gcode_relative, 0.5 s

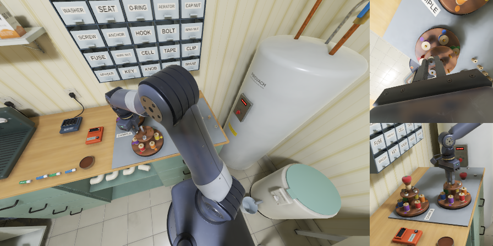R 449 324 156, 0 0 -100, 89 -45 0, 20. Base. Camera 22 146 700, 61 -13 -78, -20 -98 1

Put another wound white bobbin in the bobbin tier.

G91 G1 X-0.1 Y0.7 Z-20.1 A-0.3 B0.1 C0.0 S0.4
